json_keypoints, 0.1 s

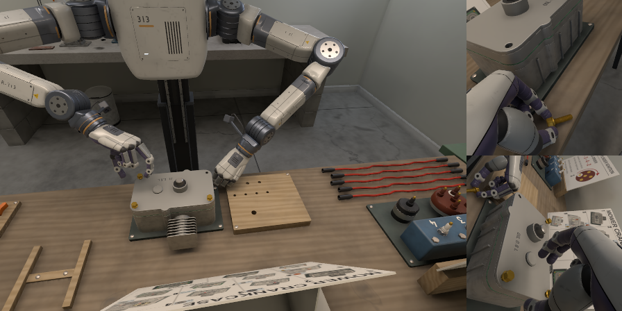R 483 -87 150, 35 11 -93, 22 95 20, 57, tips 15 10 124, 24 83 125, 7 83 126, -10 40 66, -22 39 60. L 401 136 15, -27 -32 -91, -77 64 0, 3, tips 15 -32 124, 16 -57 126, 6 -44 69, -10 -41 61, -21 -40 55. Base. Camera 991 80 604, -76 14 -63, 16 99 3
{"right": {"points": [441.3, -100.3, 261.7, 474.3, -123.6, 142.3, 491.6, -50.0, 157.7], "thumb": [15.2, 10.5, 124.0], "index": [23.9, 82.7, 125.4], "middle": [6.6, 82.5, 125.6], "ring": [-10.2, 40.1, 65.9], "little": [-21.6, 39.2, 60.0]}, "left": {"points": [433.3, 175.0, 123.9, 392.2, 143.8, 14.9, 410.3, 128.9, 14.9], "thumb": [15.4, -32.3, 124.2], "index": [15.8, -57.4, 125.6], "middle": [6.2, -44.2, 68.6], "ring": [-9.6, -40.7, 60.9], "little": [-21.3, -40.1, 54.9]}, "base": [0.0, 0.0, 0.000]}

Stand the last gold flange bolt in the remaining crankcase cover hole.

{"right": {"points": [441.2, -100.3, 261.4, 474.2, -123.7, 142.0, 491.6, -49.9, 157.3], "thumb": [15.3, 10.3, 123.9], "index": [24.0, 82.8, 125.5], "middle": [6.6, 83.1, 124.8], "ring": [-10.3, 40.8, 65.0], "little": [-21.6, 39.5, 59.3]}, "left": {"points": [433.4, 175.0, 123.7, 393.6, 142.6, 14.7, 409.1, 129.9, 14.7], "thumb": [15.5, -36.4, 123.1], "index": [17.1, -52.2, 123.7], "middle": [6.1, -44.0, 68.8], "ring": [-9.6, -41.1, 60.8], "little": [-21.0, -40.1, 54.9]}, "base": [0.0, 0.1, 0.000]}
